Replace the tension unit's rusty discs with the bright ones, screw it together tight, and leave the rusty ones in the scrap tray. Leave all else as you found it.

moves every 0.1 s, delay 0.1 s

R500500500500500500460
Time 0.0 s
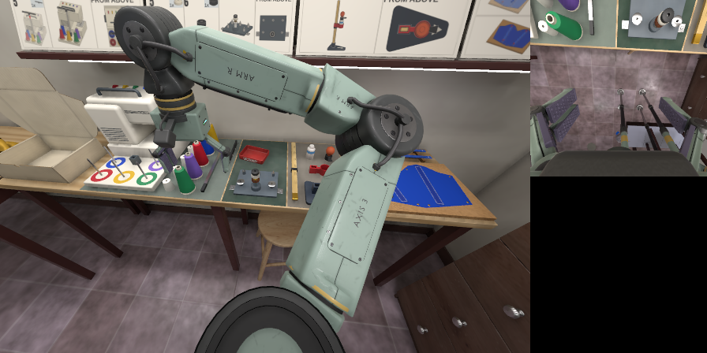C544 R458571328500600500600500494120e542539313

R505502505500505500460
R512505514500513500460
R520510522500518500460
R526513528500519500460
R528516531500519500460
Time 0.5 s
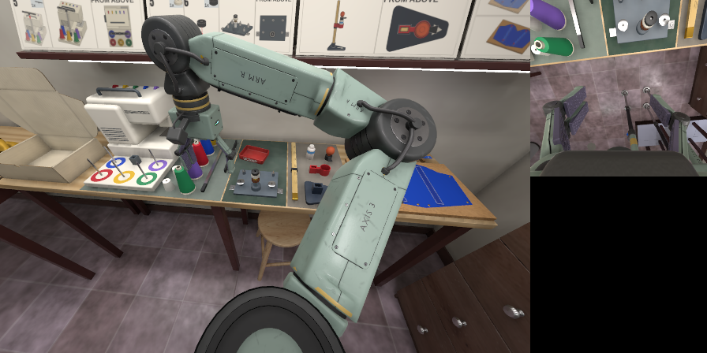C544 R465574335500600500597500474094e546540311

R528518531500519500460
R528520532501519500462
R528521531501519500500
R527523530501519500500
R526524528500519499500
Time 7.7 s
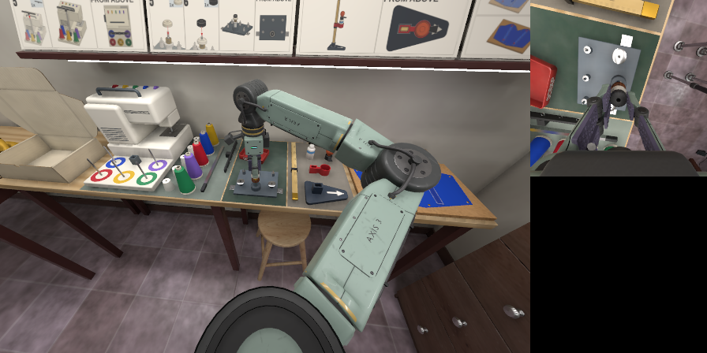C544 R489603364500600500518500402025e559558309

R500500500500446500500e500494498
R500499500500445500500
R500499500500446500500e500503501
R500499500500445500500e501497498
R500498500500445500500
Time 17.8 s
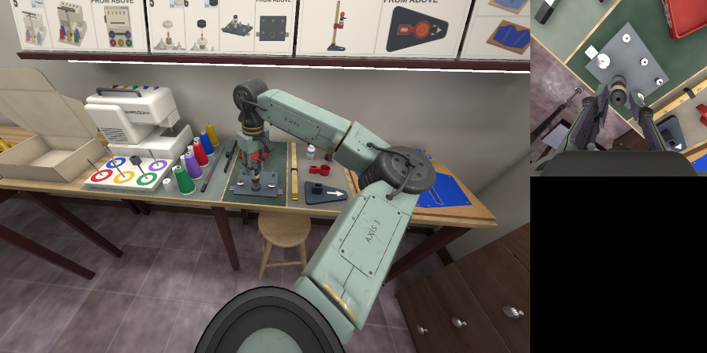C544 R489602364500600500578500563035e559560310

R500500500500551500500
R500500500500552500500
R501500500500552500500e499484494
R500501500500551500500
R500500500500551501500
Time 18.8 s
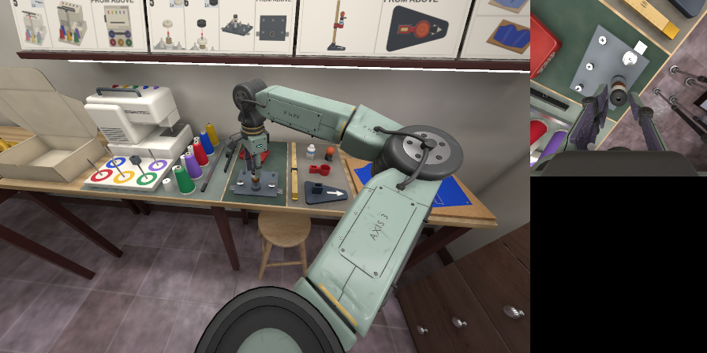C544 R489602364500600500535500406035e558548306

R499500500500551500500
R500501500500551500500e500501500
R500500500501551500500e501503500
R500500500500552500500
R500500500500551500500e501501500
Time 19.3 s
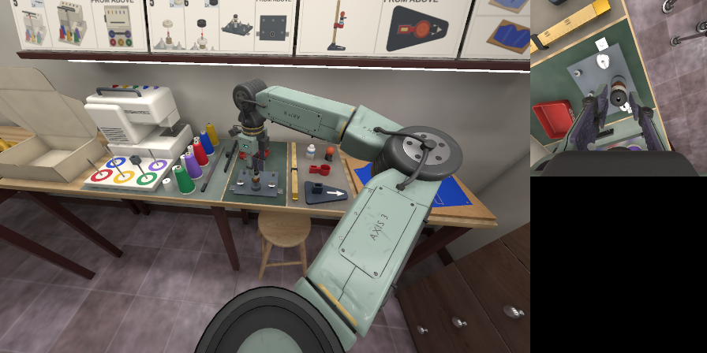C544 R489603364500600500442500418035e558548306

R500500500500551500500
R500501500500551501500e501499499
R500500500500551500500e501502500
R500500500500552500500e500500500
R500500500500552500500e501504501
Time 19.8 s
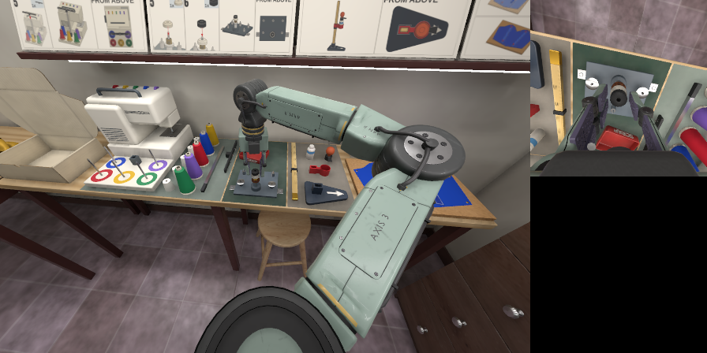C544 R489603364500600500400500501035e558548306

R500500500500552500500
R500500500500551500500e499499500
R500500500500551500500e501504501
R500500500500551500500
R500500500500550500500e500500500
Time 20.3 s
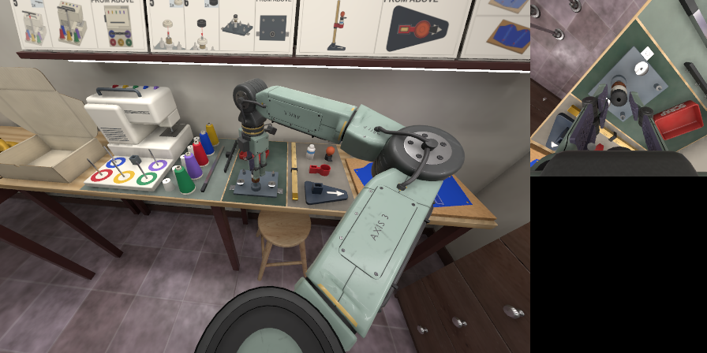C544 R489603364500600500446500584035e558548306

R500500500500551500500e501503501
R500501500500551500500
R500500500500540500500
R500500499500519500500
R500500500
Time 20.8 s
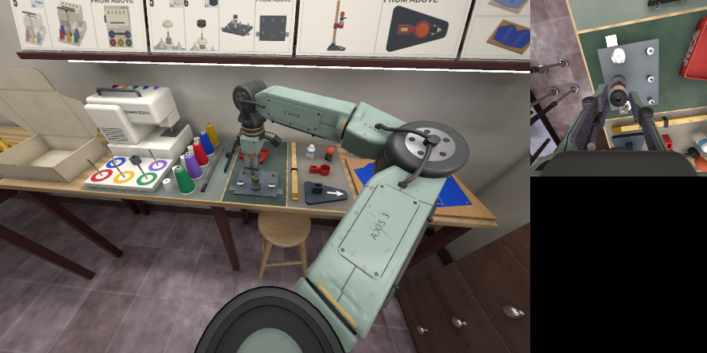C544 R489603364500600500532500595035e557546305

hold
hold
R500500500500500500465
hold
hold
hold
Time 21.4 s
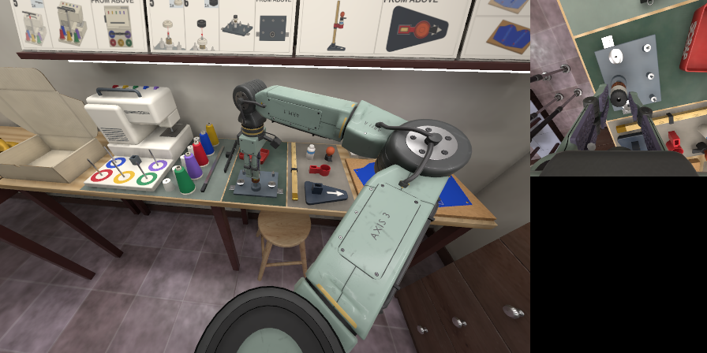C544 R489603364500600500536500593030e557545305

hold
hold
hold
hold
R500500500500488500500
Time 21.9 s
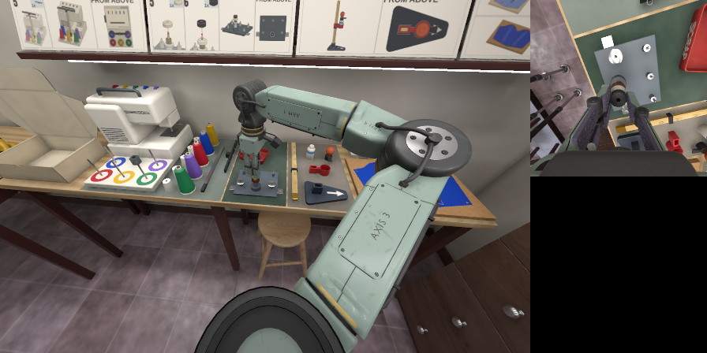C544 R489603364500600500536500593025e557545305

R500500500500468500500
R500500500500454500500e503517506
R500500500500449500500
R500500500500448500500
R500500500500450500500
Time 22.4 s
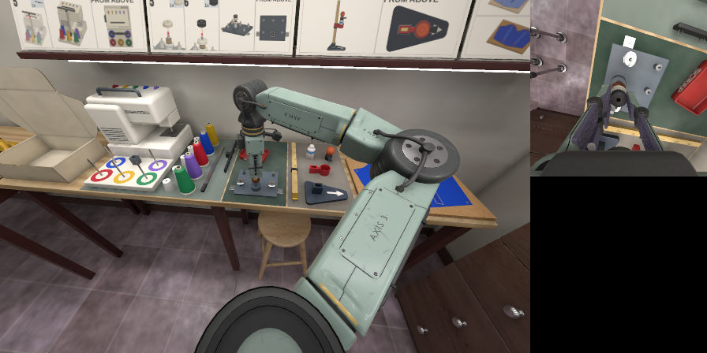C544 R489603364500600500475500597025e559551307

R500500500500449500500
R500500500500448500500
R500500500500449500500e500515505
R500500500500449500500e500503501
R500500500500448500500
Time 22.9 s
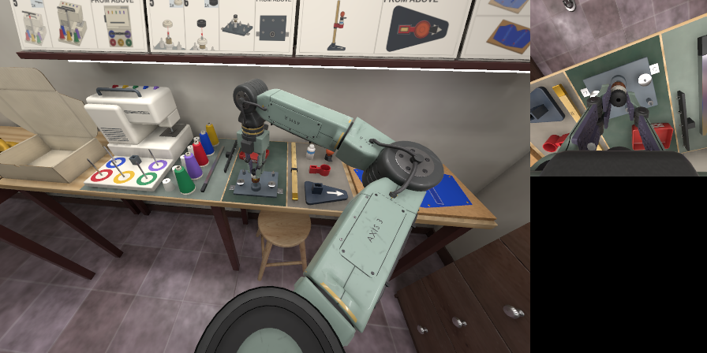C544 R489603364500600500406500535025e559558309

R500500500500449500500
R500500500501449500500e500495498
R500500500501448500500
R500500500500449500500
R500500500500449499500e499500501
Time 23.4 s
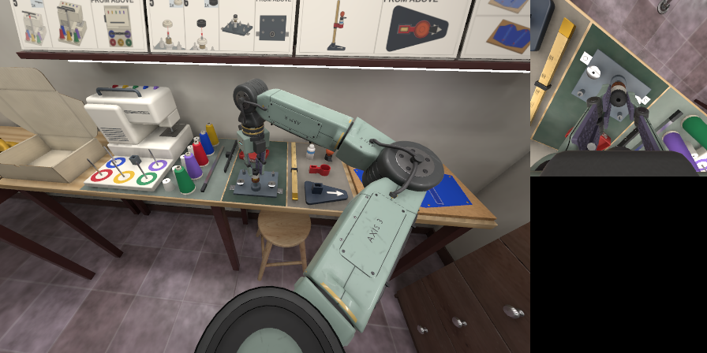C544 R489603364499600500419500442025e559558309

R500500500500448500500e500491497
R500500500500448500500
R500500500501449500500
R500500500501449500500e500498499
R500500500500448500500
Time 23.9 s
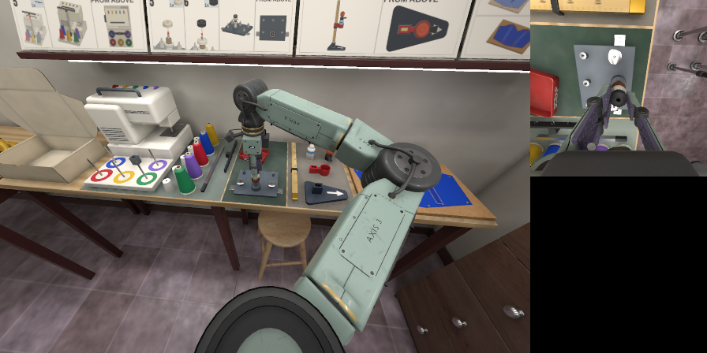C544 R489603364500600500502500400025e559559309

R500500500500448500500e500503501
R500500500500449500500e500494498
R500500500500448500500
R500499500500449500500
R500499500500448500500e500498499
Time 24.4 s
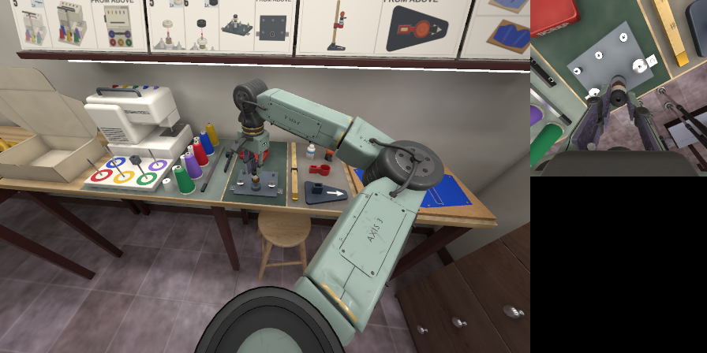C544 R489603364500600500583500445025e559558309

R500499500500449500500e500493498
R500498500500448500500
R500498500500448500500
R500497500500449500500
R500497500500459500500
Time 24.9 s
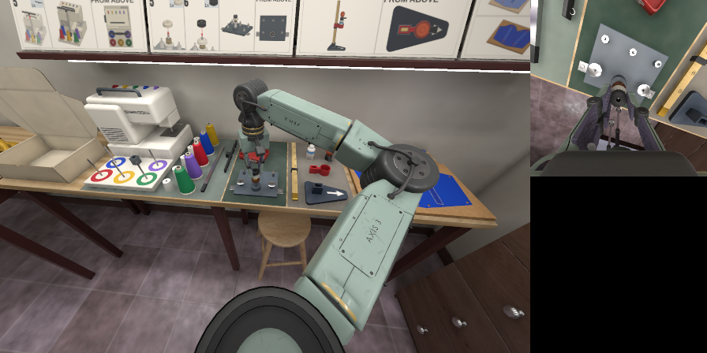C544 R489603364500600500593500538025e559560310

R500497500500480500500
hold
hold
R500497500500501500510
hold
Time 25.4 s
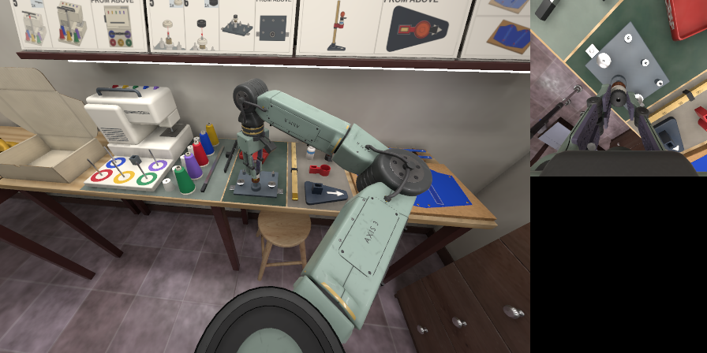C544 R489603364500600500572500569025e559562311

R500498500500500500500
R500501500
R500501500500504500500
R500501499500522500500
R500501499500542500500
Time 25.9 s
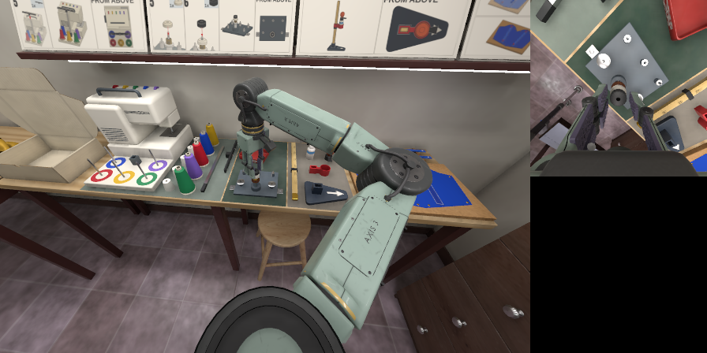C544 R489602364500600500574500567035e559562311

R500501500500552500500
R500500500500553500500
R500500500500553500500
R500500500500554501500
R500501500500554501500e499483493
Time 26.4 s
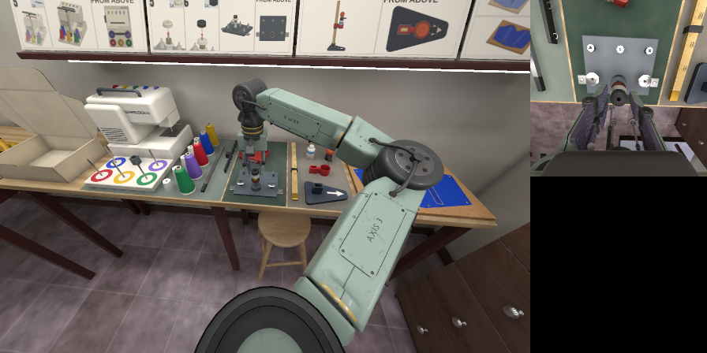C544 R489602364500600500599500484035e559556309

R500501500500553500500
R500500500500554500500
R500500500500550500500
R501500500500531500500
R500500500
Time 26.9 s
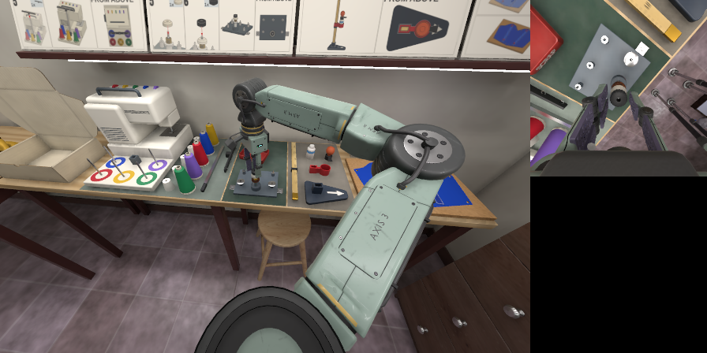C544 R489602364500600500540500408035e558547306

hold
R500500500500500500500
hold
hold
R500500500500500500465
hold
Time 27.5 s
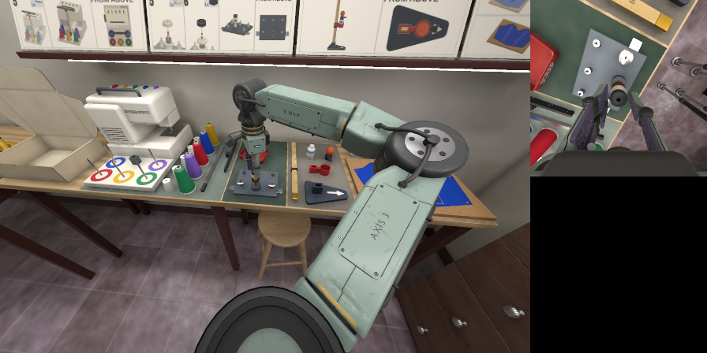C544 R489602364500600500531500405035e557546305

hold
hold
hold
hold
R500500500500497500500
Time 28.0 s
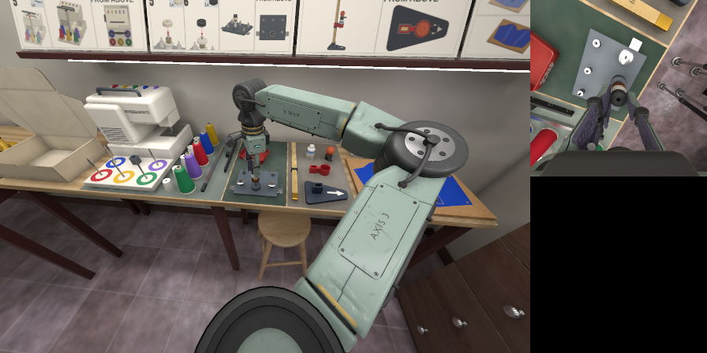C544 R489602364500600500531500405025e557546305

R500500500500480500500
R500500500500461500500
R500500500500453500500
R500500500500452500500
R500500500500452500500
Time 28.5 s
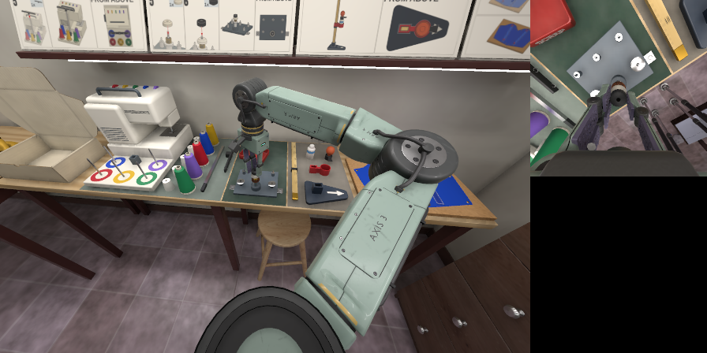C544 R489602364500600500578500437025e558551307

R500499500500452500500
R500499500500451500500
R500499500500452500500
R500498500500451500500
R500498500500455500500
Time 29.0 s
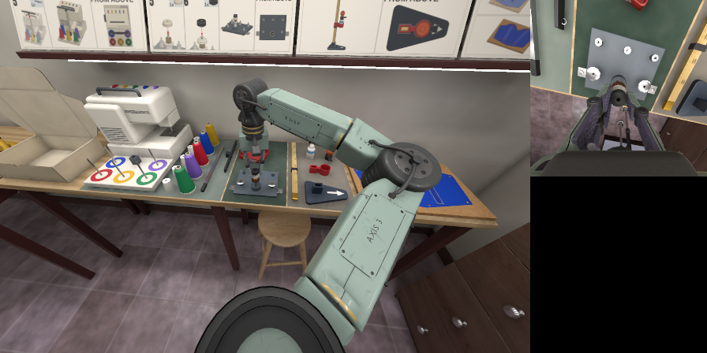C544 R489602364500600500597500523025e559558309

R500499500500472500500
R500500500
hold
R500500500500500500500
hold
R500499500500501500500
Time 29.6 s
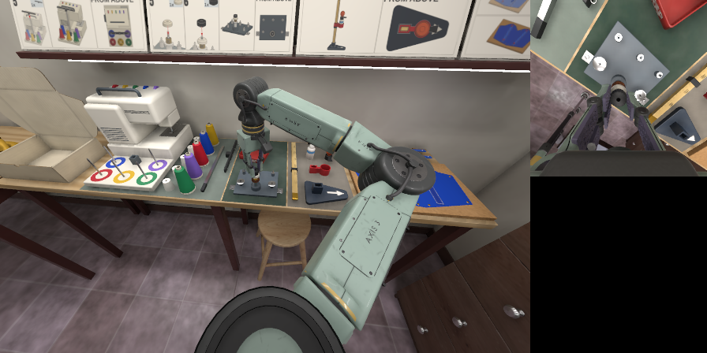C544 R489602364500600500584500554025e559561310

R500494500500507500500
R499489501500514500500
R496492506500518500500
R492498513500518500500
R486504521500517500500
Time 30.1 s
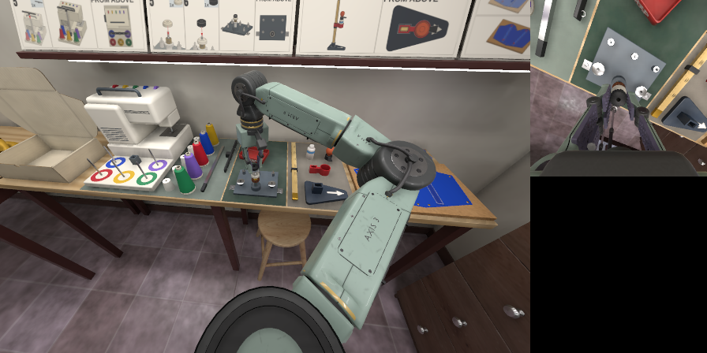C544 R488599366500600500594500535026e558558311

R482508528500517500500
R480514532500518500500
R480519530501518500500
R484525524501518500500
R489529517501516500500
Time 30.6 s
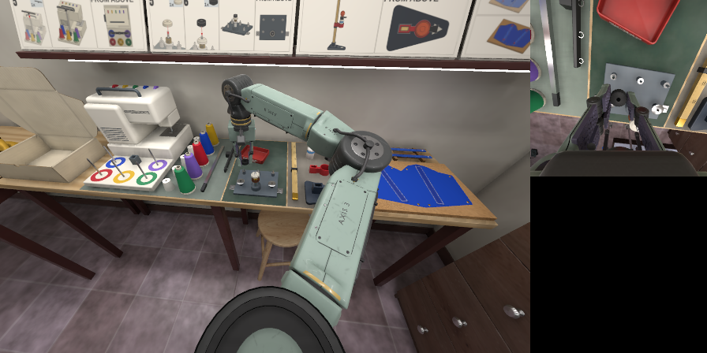C544 R478606381500600499600500502025e545559320

R495525509501510500500
R499518502
R500513499
R501510499
R501505500
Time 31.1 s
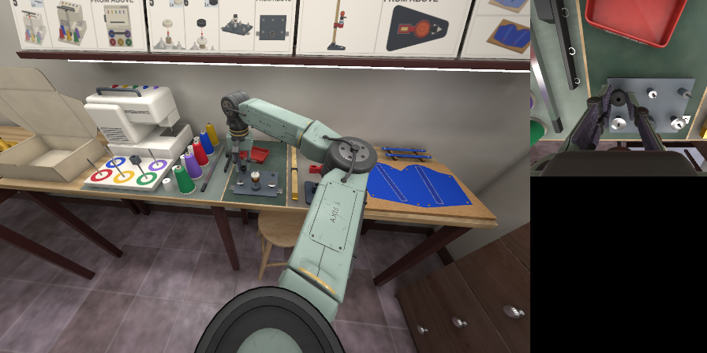C544 R476617384500600500599500489025e542564323

hold
hold
R499500500500500500514
hold
R500500500
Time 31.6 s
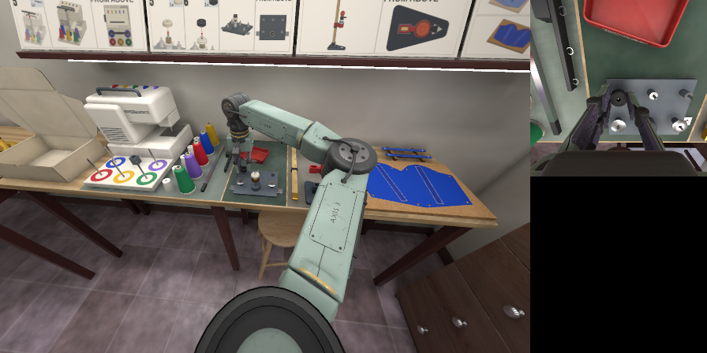C544 R476618384500600500599500490028e542564323

hold
R500498500
R500491500
R501483499
R504474494
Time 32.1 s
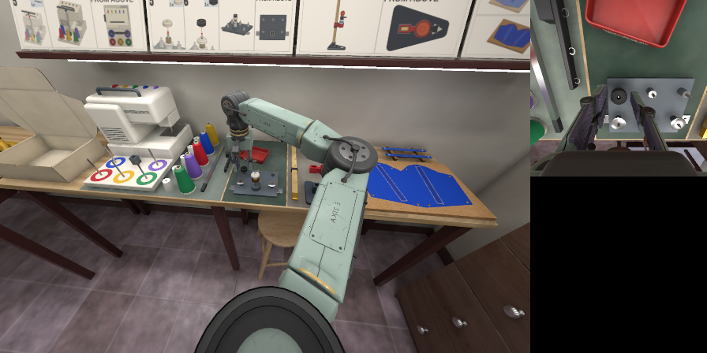C544 R476615384500600500599500490039e542564323

R509470487
R514473479
R519479472
R520486469
R520491468
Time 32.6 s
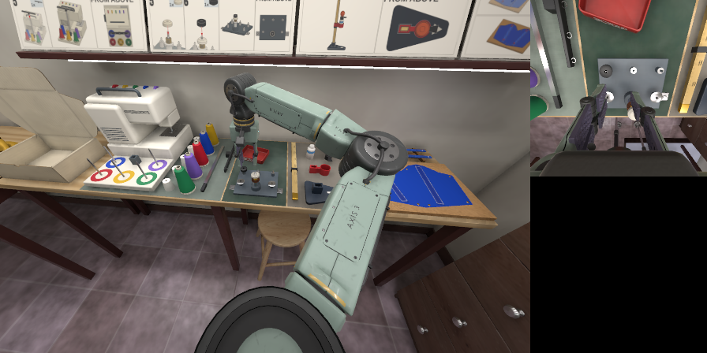C544 R483601374500600501599500489039e549557317

R516497475
R511502483
R505512492
R501520497
R500518500
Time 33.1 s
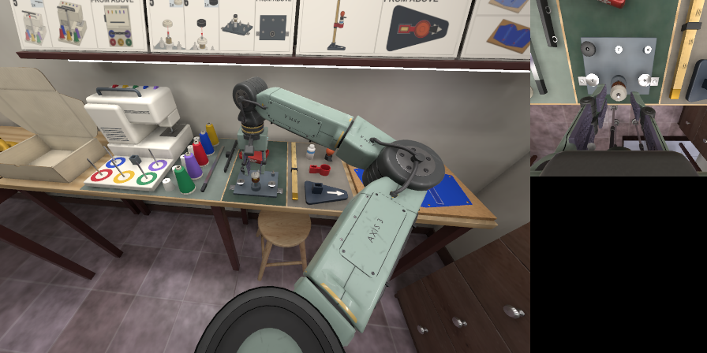C544 R489603364500600500599500489039e559557309

R500510500
R500504500
hold
hold
hold
R500499500500500500461
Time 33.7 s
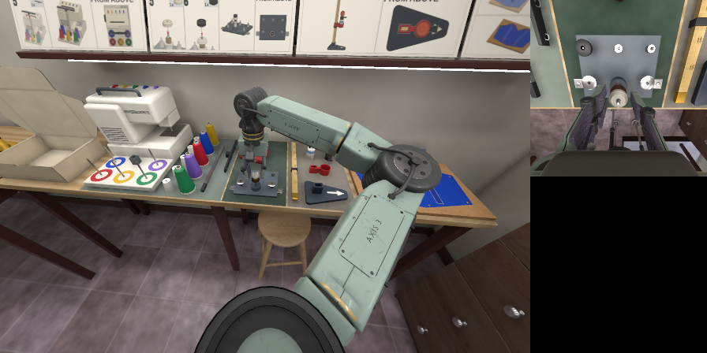C544 R489607364500600500599500490039e560559309

hold
R500500500
hold
hold
hold
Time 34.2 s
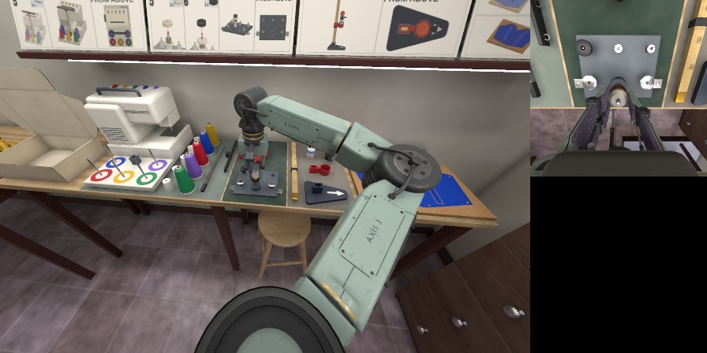C544 R489607364500600500599500490028e560559309

hold
hold
R500492500
R500478500
R503476503
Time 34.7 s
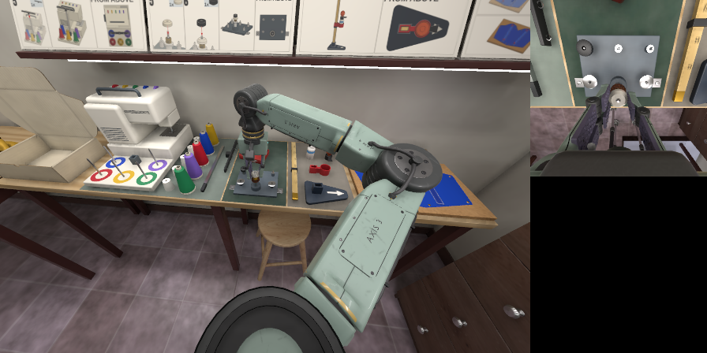C544 R489605364500600500599500489027e559559309

R508487507
R514500515
R521506522
R525511526
R527516527
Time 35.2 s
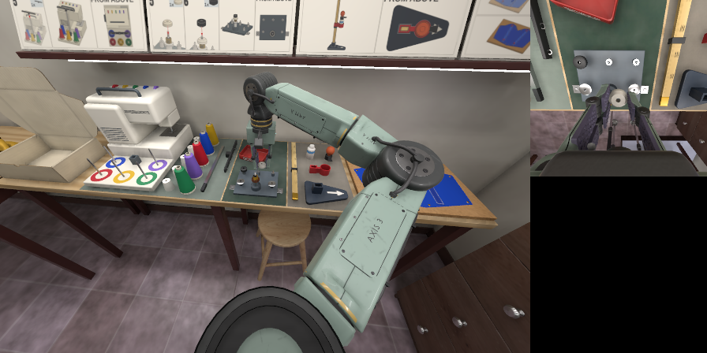C544 R496601371500600500599500490027e559557309

R524523523
R517528517
R510529511
R504524505
R501518501
